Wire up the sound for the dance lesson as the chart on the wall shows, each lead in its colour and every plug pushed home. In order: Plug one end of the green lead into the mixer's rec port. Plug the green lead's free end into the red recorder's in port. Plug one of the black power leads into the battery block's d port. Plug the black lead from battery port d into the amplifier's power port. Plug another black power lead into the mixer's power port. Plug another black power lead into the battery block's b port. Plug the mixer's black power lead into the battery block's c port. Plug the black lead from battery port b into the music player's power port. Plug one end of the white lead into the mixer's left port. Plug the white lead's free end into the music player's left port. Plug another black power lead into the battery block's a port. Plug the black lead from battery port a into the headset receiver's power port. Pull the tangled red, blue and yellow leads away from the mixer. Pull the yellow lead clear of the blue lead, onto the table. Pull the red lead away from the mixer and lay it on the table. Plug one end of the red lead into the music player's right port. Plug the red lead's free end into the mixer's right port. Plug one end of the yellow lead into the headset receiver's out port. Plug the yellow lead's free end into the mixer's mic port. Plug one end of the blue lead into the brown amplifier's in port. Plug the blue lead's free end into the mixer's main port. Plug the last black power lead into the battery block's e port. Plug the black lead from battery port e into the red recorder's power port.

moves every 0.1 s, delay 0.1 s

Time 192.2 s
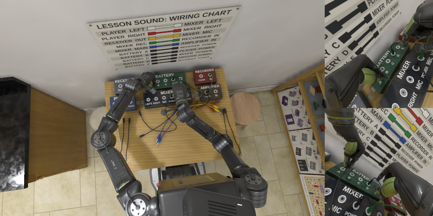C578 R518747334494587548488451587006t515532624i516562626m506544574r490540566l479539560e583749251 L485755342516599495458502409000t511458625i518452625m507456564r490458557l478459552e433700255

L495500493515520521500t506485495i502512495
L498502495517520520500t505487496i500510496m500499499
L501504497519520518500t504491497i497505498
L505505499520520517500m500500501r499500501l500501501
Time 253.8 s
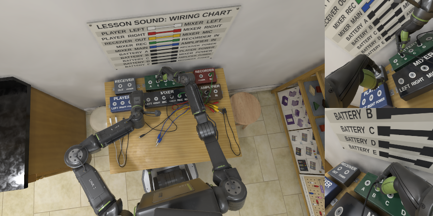C578 R495760354440577481470499595000t515538625i517553626m506544568r490541560l478540555e556729269 L468746320496595530512531406006t515468624i515438626m506457574r490460566l478461560e413689238

R502516496
hold
hold
R502514496 L495499506500503500500e497495498
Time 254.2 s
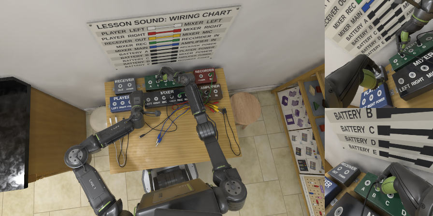C578 R495761354439577482470499595000t515538625i516553626m506544568r490541560l478540555e556729269 L468746320496595530512531406006t515468624i515438626m506457574r490460566l478461560e413690238

R502513496 L488499512500507500500e493493495
R502512497 L481499518500511500500
R502511497 L476500522500514500500
R503510497 L471499526500516500500
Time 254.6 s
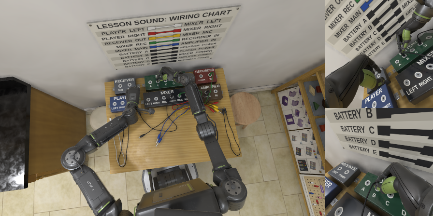C578 R494760354439577481469499595000t515539625i516553626m506544568r490541560l478540555e556729269 L462746326500595530500530405006t515468624i515438626m506457574r490460566l478461560e410688236

R503509497 L470499527499517500500
L478498522500514500500e507480505
L487496513501508500500
R503509496 L491498508500505500500
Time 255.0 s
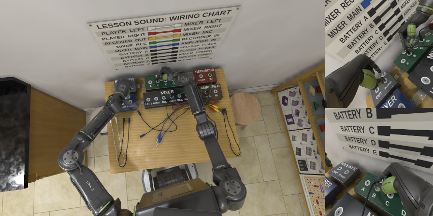C578 R494760354440578481469499595000t515539625i516553626m506544568r490541560l478540555e556729269 L451746336506595529480530407006t515468624i515438626m506457574r490460566l478461560e410681236

L492498507500505500500e508492506
R502508497 L492499508500505500500e506499504
L491499509501505500500e502511503
R502507498 L491498511501506500500
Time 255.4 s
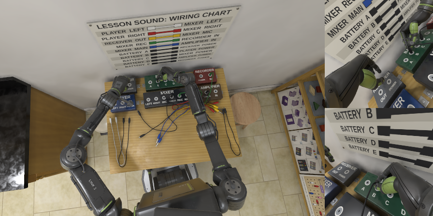C578 R495760354440578481469500595000t515539625i516553626m506544568r490541560l478540555e556729269 L447745340509595529473530409006t515468624i515438626m506457574r490460566l478461560e413678238

L490499510500507500500
R501507497 L493500504
L498499500
hold
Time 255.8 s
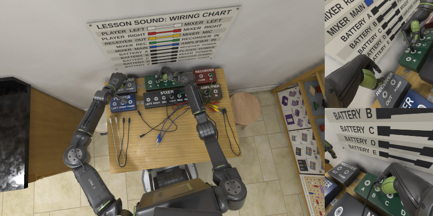C578 R495760354440578481470500595000t515539625i516553626m506544568r490541560l478540555e556728269 L443745344511595529467531411006t515468624i515438626m506457574r490460566l478461560e412688238

hold
R502507497
hold
R502508497
R502510497
R502512497
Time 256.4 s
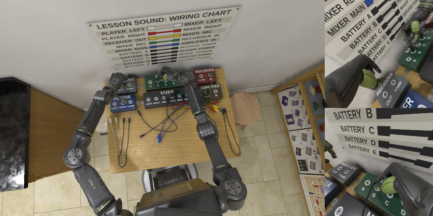C578 R495760354440578481469500595000t515539625i516553626m506544568r490541560l478540555e556729268 L443745344511595529467531411006t515468624i515438626m506457574r490460566l478461560e412688237

R502514496
R503516496
R503518496
R502517497
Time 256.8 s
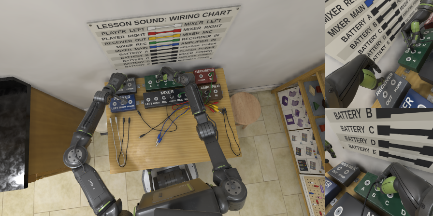C578 R495761354440578481469499595000t515539625i516553626m506544568r490541560l478540555e556729268 L443745343511595529467531411006t515468624i515438626m506457574r490460566l478461560e412688238

R501518496
R500519495
hold
hold
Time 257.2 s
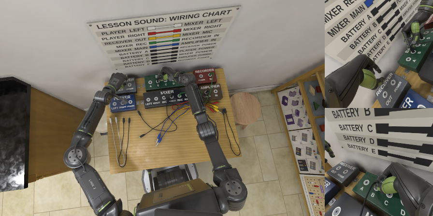C578 R495762355439577482470498595000t515539625i516553626m506544568r490541560l478540555e556728269 L444745343511595529467531411006t515468624i515438626m506457574r490460566l478461560e412688238

R501511494 L500496499
R501505494t501510497 L499491497499501500500
R500503495t501505498i501495498m500499502r500500502l501500501 L498488494499501499500
R500501495t500496499i499505500m500499504l501499503 L498487490498501498500
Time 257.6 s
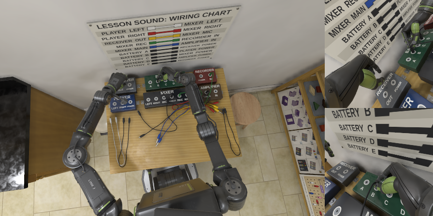C578 R495761354440578481470499595000t515539625i516553626m506544568r490541560l478540555e556729269 L443744343511595528466530411006t515468624i515438626m506457574r490460566l478461560e412687237

R500500495t500491499i499511499m500500506r500500502l500498503 L497486486497502498500
R501498496t500489500i499511499r500500502l500499503 L496486484497502498500
R504493498t500492500i499509499r500500502 L495487481497503498500
R508489501t500497500i500504500r500500502 L494487479496503498500
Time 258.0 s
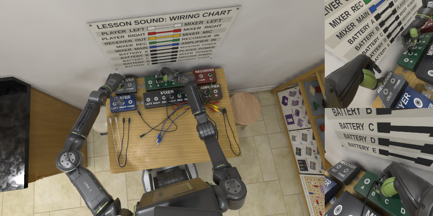C578 R495762354441578480469501595007t515531624i516562625m506544574r490541563l479539558e556729268 L442739338514596524465528411006t515468624i515438626m506457574r490460566l478461560e407684233

R511486502i500501500r500500502l500500501 L493487477495504497500
R513483502t500504500i500497500r500499502 L493487475494504497500
R516481500 L493488474493504497500
R519480497501498499500t500501500i500499500 L493488474494504496500
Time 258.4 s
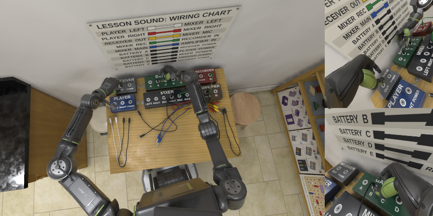C578 R499756355441578480469501595011t515529624i515565625m506544574r490541565l478539559e559729269 L439733328519597517461523411006t515468624i515438626m506457574r490460566l478461560e401683226

R530481493501497498500t500504499i500497499m500500499 L492489474494504496500
R541483490501495498500t500501500i500498500m500499500 L492490474493504497500
R553484488501494497500t500504499i500497499r500500499 L493489474493504497500
R561484486501493497500t501508498i501493498m500500497r500500497l501501498 L493490474494504497500
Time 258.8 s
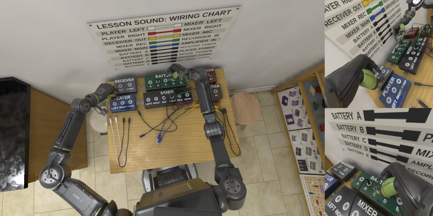C578 R512749352444580479465500594005t515533624i515562625m507544574r490540566l478539559e568730269 L435729317525597507457517411006t515468624i515438626m506457574r490460566l478461560e395682219

R565485485501493496500t500498501i500502501m500501500r500500501l501500500e521499499 L493490474494505497500e493496488
R565486485502492496500t500501500i500499500r500500501e538495497 L492491473493505497500e494495489
R563489484502492497500t500506498i501494498m500500498r500500498l500500498 L491491473493504497500
R566490485501492496500t500497501i500501501m500500501r500500501l500500501 L492492474493504497500
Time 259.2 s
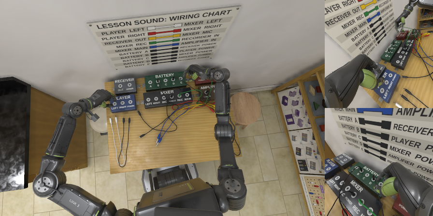C578 R538742346451584476456500590003t515535624i516561625m507544573r490540566l479539559e583730266 L432725305530595496452511413006t515468624i515438626m506457574r490460566l478461560e391680213

R565488485502492497500i499504502r500500501l500500501 L493491476494504498500
R565490485502493497500 L493493477494504498500
R564491485502493496500 L493494479494503498500
R562491485502492496500t500499500 L494494482495503498500
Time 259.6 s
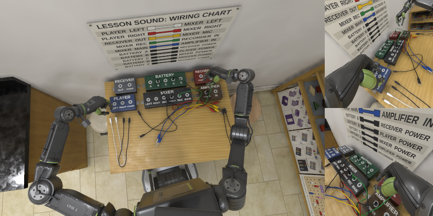C578 R567738340458587474446500584005t515533625i515561626m507544574r490540566l479539560e599726263 L429722294533593485447505415006t515468624i515438626m506457574r490460566l478461560e389680207

R557492486502493497500 L495495484496503498500
R549493488502494497500 L496496486497502499500
R538494490502495497500 L497496488497502499500
R528496492501497498500 L497497490
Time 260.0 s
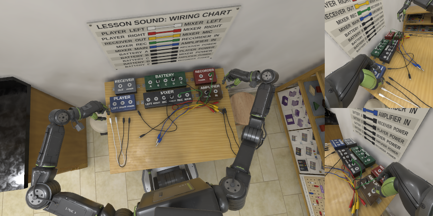C578 R592735334465590473438499578006t515532625i515562626m507544574r490540566l479539560e610718261 L427720287534591479444502417006t515468624i515438626m506457574r490460566l478461560e387680204

R514498495 L497498494498501500500
R504498498 L499499498499500500500
hold
hold
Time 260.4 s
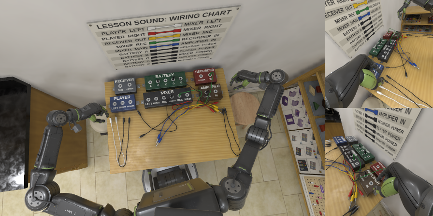C578 R600734332467590473436500577006t515532625i515562626m507544574r490540566l479539560e613715261 L426719285534591476443500418006t515468624i515438626m506457574r490460566l478461560e387679203

L499499498
hold
R498499498 L499499498
L499499498
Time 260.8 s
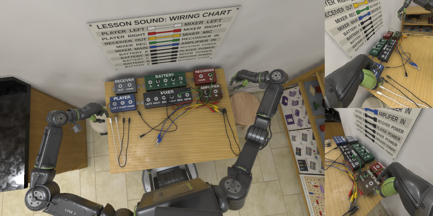C578 R600734332467590473436500577006t515532625i515562626m507544574r490540566l479539560e613715261 L426720285535591476443500418006t515468624i515438626m506457574r490460566l478461560e387679203

hold
hold
hold
R489499495502497498500
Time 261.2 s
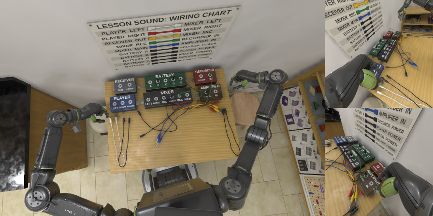C578 R600734332467590473436500577006t515532625i515562626m507544574r490540566l479539560e613715261 L426719285535591476443500418006t515468624i515438626m506457574r490460566l478461560e387679203

R478500492505493496500
R467501489507490494500
R458501487509488492500
R450503485510486491500
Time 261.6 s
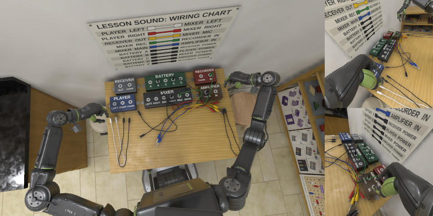C578 R590735329477595477428499569006t515532625i515562626m507544574r490540566l479539560e612720259 L426719285535591476443500418006t515468624i515438626m506457574r490460566l478461560e387679203

R446503484512485491500
R446504483513484492500
R446504482513484493500
R446505482514484494500
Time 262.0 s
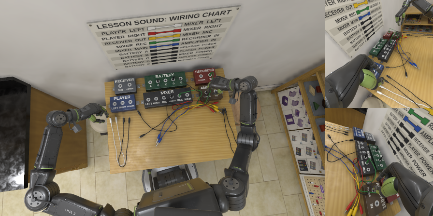C578 R567738323495600492413499550006t515532625i515562626m507544574r490540566l479539560e607728256 L426720285535591476443500418006t515468624i515438626m506457574r490460566l478461560e387679203

R446505482515484495500
R447505483515484496500
R447506482515484497500
R447507482515484498500
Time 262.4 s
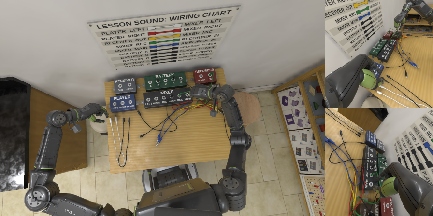C578 R543741317502599514404498527006t515532625i515562626m507544574r490540566l479539560e601734255 L426720284535591476443500418006t515468624i515438626m506457574r490460566l478461560e387679203

R448507482515484498500e477514498
R448508483516484499500e476514497
R448508483516485501500e478513495
R449509482515484502500e479513494
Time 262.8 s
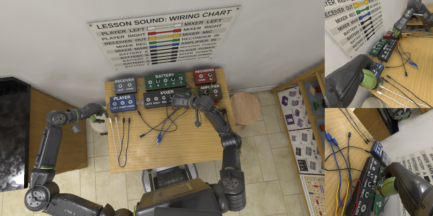C578 R520744310499593537400498503006t515532625i515562626m507544574r490540566l479539560e591740254 L426720284535591476443500418006t515468624i515438626m506457574r490460566l478461560e387679203

R450510482516484502500
R450511483516484503500
R451512484515484504500
R451514484515485505500
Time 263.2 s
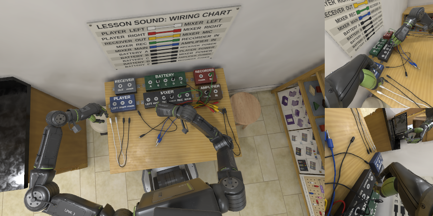C578 R497749304485582555403497478006t515532625i515562626m507544574r490540566l479539560e582745252 L425720284535591476443500418006t515468624i515438626m506457574r490460566l478461560e387679203

R453516484514485506500e480511489
R458516486513486506500
R465517488511488505500
R474516491508491505500
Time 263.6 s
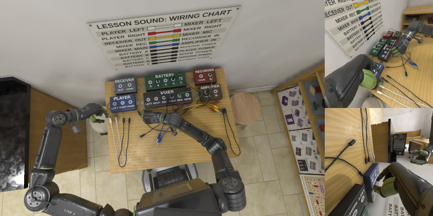C578 R476756298466568565410497456006t515532625i515562626m507544574r490540566l479539560e574750247 L425720284535591476443500418006t515468624i515438626m506457574r490460566l478461560e387679203

R483515494505494504500
R490513496503496502500
R495511498501498501500
R499506499
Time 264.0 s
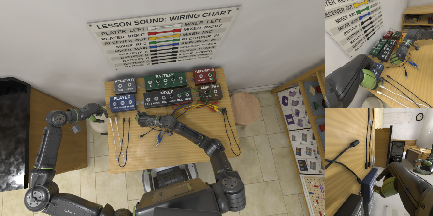C578 R468762296458562566414497449006t515532625i515562626m507544574r490540566l479539560e572751246 L425720284535591476443500418006t515468624i515438626m506457574r490460566l478461560e387679203

R501501499
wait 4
R502499500
R502499501
hold
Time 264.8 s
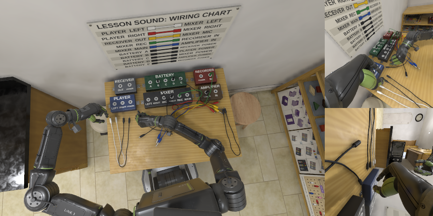C578 R468764296458562566414496449006t515532625i515562626m507544574r490540566l479539560e572751245 L425720284535591476443500418006t515468624i515438626m506457574r490460566l478461560e387679203

hold
R502499499
hold
R501502499
R500509498
R500516498
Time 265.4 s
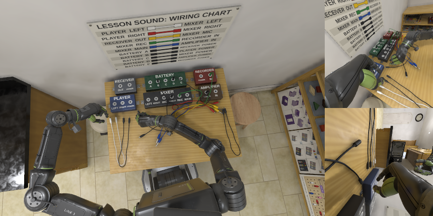C578 R468764296458562566414496449006t515532625i515562626m507544574r490540566l479539560e572751245 L425720284535591476443500418006t515468624i515438626m506457574r490460566l478461560e387679203

R501519498
R501521498e500505492
R501523498
R501520499
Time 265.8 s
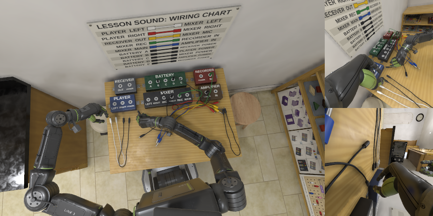C578 R468772296458562566414496449006t515532625i515562626m507544574r490540566l479539560e572753243 L425720284535591476443500418006t515468624i515438626m506457574r490460566l478461560e387679203

R501514500
R501509500
R501507499
R501505499
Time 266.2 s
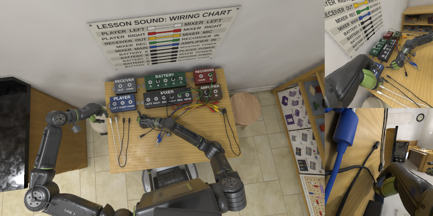C578 R468780296458562566414496449006t515532625i515562626m507544574r490540566l479539560e572754241 L425720284535591476443500418006t515468624i515438626m506457574r490460566l478461560e387679203

R501503499
R501501499
L501499499
hold
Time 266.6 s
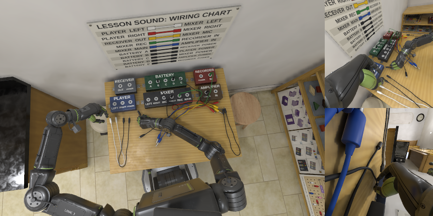C578 R468781296458562566414496449006t514532625i515562626m507544574r490540566l479539560e572754241 L425720284535591476443500418006t515468624i515438626m506457574r490460566l478461560e387679203

hold
R501502500
R501503500t502506500i501494500
Rt502506500
R501503499500500500500t502506500i501493500
Rt502506500i501491499
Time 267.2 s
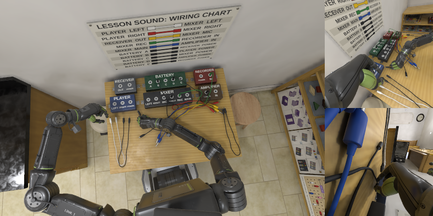C578 R468781296457562566414496449002t513535625i515560626m507544574r490540566l479539560e572754241 L425720284535591476443500418006t515468624i515438626m506457574r490460566l478461560e387679203

R502503500t501506500
Rt501506500
Rt502507498i502488497m500500499
Rt503511496i503484495m500500497r500500497l500500498
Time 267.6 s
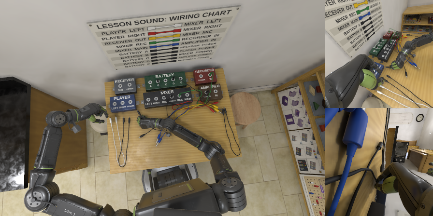C578 R467781296457561566414496448000t513540625i516556627m507544574r490540566l479539560e572754241 L425720284535591476443500418006t515468624i515438626m506457574r490460566l478461560e387679203

Rt503514494i504480493l501500497
Rm500500497r500500497
Rm500500497r500500497l501501497
Rm500500497r500500497
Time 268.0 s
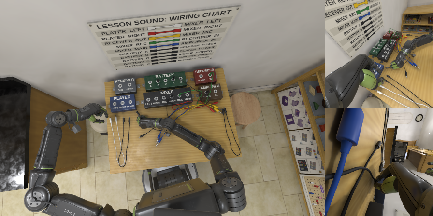C578 R467780296456560567414495449000t517541625i523553626m507544571r490540563l479539557e572754241 L425720284535591476443500418006t515468624i515438626m506457574r490460566l478461560e387679203

Rm500500497r500500497l500500498
Rm500500497r500500497l500500498
R506510497m500500497l500500498
R506509497t499516494i496483493m500500497r500501497l500501498
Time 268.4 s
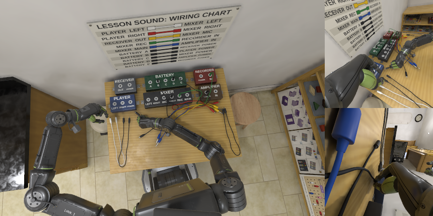C578 R466779296456560567414495449000t518540624i524552626m507544567r490540560l479540554e572754241 L425720284535591476443500418006t515468624i515438626m506457574r490460566l478461560e387679203

R505506497m500500497l500501498
R505504498m500501498
R505501499m500501498r499501499l500501499
R504496499
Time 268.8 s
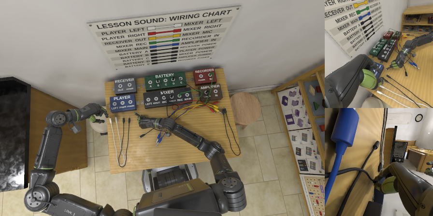C578 R467779296456561566414495449000t516541624i526548625m507544564r490541557l479541552e572754241 L425720284535591476443500418006t515468624i515438626m506457574r490460566l478461560e387679203

R503492500t501515495r499502499
R501488500i493489495
R501488499t501509497i493494497
R501492499t503505499i495495498m500500501
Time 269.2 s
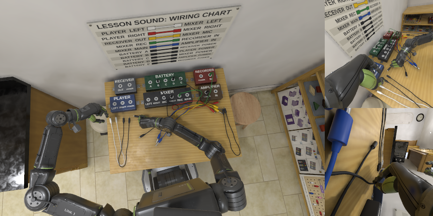C578 R468777296458562566414496449000t513544623i523547625m507545562r490543556l478542551e573753242 L425720285535591476443500418006t515468624i515438626m506457574r490460566l478461560e387679203

Ri500493497r500500501l500500501
Rm500499502
Rr500500501
Rr500500501
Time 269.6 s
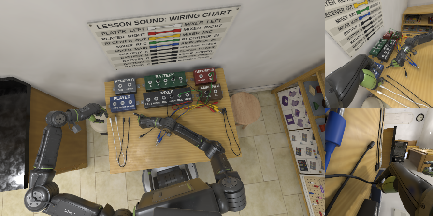C578 R468775296458562566414496449000t508544623i517548625m507545564r490543557l478542552e573753242 L425720284535591476443500418006t515468624i515438626m506457574r490460566l478461560e387679203

R501498499m500500501
R501499499t507505499i501495498l501499501
R501503499t507504500m500500502r500499501
R501506499i501496499r500499502l501499502
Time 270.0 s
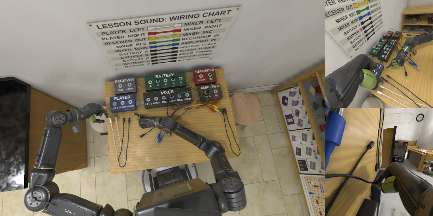C578 R468775296458562566414496449000t508544623i517548624m507544565r490543558l478541552e573753242 L425720284535591476443500418006t515468624i515438626m506457574r490460566l478461560e387679203

R501508499m500500502
R501508499
R501507499r500500501
R501504499t506504499m500500501l500500501
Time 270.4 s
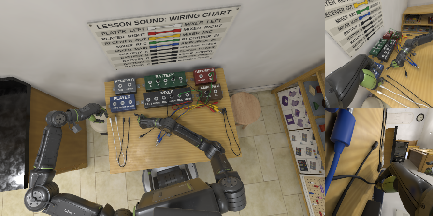C578 R468779296458562566414496449000t509543624i518548625m507544567r490542560l479540554e573753242 L425720284535591476443500418006t515468624i515438626m506457574r490460566l478461560e387679203

Rt506498500i499502500m500499503r500500502l500500502
Rt506491500i498511501m500499505l500500503
Rt506488500i498516501m500500506r500500502
Rt505490500i498516500r500500502
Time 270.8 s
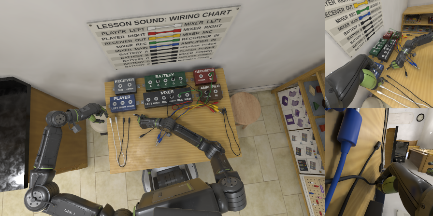C578 R468780296458562566414496449000t511539624i517550625m507543570r490542561l478540556e573753242 L425720284535591476443500418006t515468624i515438626m506457574r490460566l478461560e387679203

Rt501494500i499508500r500500502l500500502
Rt500498500i499502500r500500502
hold
Rr500499501l501499501
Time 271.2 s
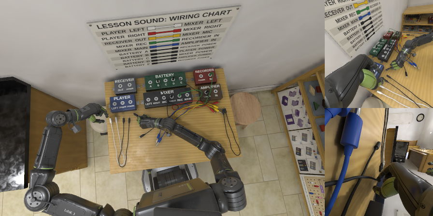C578 R468780296458562566414496449009t516530624i515564625m507544574r490542564l478540559e573754241 L425720284535591476443500418006t515468624i515438626m506457574r490460566l478461560e387679203

Rr500499501
hold
Rr500499501
hold
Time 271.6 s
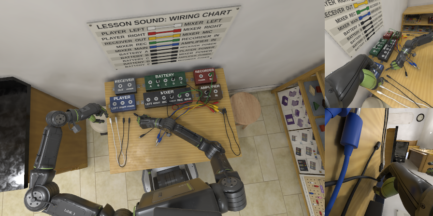C578 R468780296458562566414496449009t515530624i515564625m507544574r490540566l479539560e573754241 L425720284535591476443500418006t515468624i515438626m506457574r490460566l478461560e387679203

hold
R501498500t500502500i500498500
R501494500t500506499i501494499m500500497r500501498l500500498
R501489499t500501500i500498500m499500500r500501500l501500500e497500499
R501485499t500505499i501495499m500500499r500500499l500500499
R501485499t500499501i500502501m500500502r500500501l500500501
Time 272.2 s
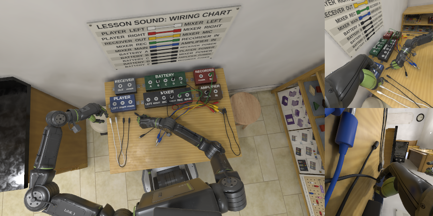C578 R468778296457562566414496449004t515533624i516560625m506544573r490541565l479539559e572753241 L425720284535591476443500418006t515468624i515438626m506457574r490460566l478461560e387679203

R502484500m500500501
R502486500r500500501
R501489500
R501493500
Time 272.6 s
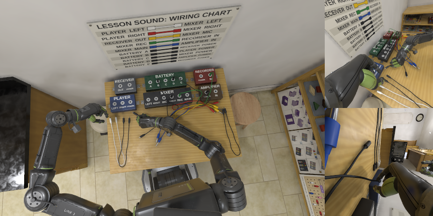C578 R468772296457562566414496449005t515532625i516561626m506544574r490540566l478539559e572753242 L425720284535591476443500418006t515468624i515438626m506457574r490460566l478461560e387679203

R501495499
hold
hold
R501504499t500498500i500502500
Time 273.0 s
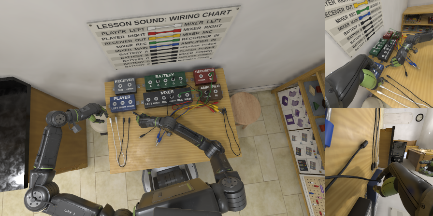C578 R468770296458562566414496449005t515532625i516561626m506544574r490540566l478539560e572753243 L425720284535591476443500418006t515468624i515438626m506457574r490460566l478461560e387679203

R500509499t500495500i499505500
R499512499
R499514498
R500515498
